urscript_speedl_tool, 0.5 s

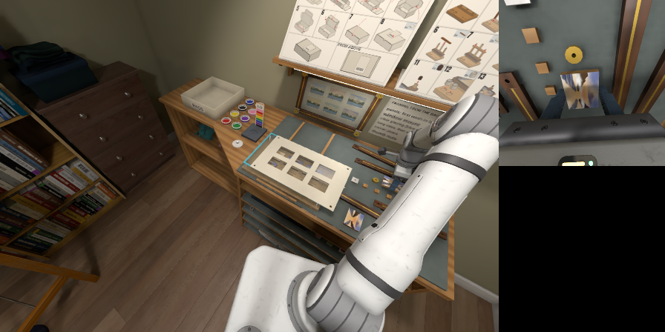R 625 663 433, 17 98 -11, 57 0 82, 57. Base. Camera 1526, 0 78 62, 100 0 0

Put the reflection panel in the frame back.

speedl(in_tool([0.005, -0.001, 0.030, 0.00, 0.00, 0.00]), a=5)
rq_move(141)
set_base([0.000, 0.000, 0.000])
